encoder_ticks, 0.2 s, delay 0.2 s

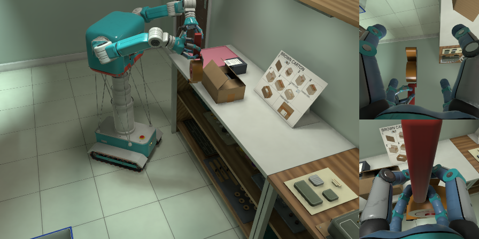R joints 101 77 -70 62 -57 48 -63, 678 -396 436, 82 44 -37, 6 -70 -71, 27, tips 0 -18 123, 21 0 123, 0 22 123, -19 0 122. L joints 114 18 -57 48 98 -73 -49, 571 -116 359, 30 -57 -77, 37 81 -46, 118, tips 0 66 123, 66 0 123, 0 -65 123, -66 0 123. Torso joints 353. Base. Camera 1049 -1762 1112, -25 75 -61, 94 33 2
3197,2924,1251,2755,1397,2597,1329,27,0,-18,123,21,0,123,0,22,123,-19,0,122,3345,2251,1394,2591,3163,1212,1494,118,0,66,123,66,0,123,0,-65,123,-66,0,123,353,0,0,2048

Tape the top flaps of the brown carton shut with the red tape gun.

3197,2930,1252,2762,1396,2597,1330,11,1,11,104,-22,2,87,4,-23,80,20,2,85,3346,2252,1393,2600,3161,1213,1501,118,0,65,123,66,0,123,0,-66,123,-66,0,123,353,76,-3,2164
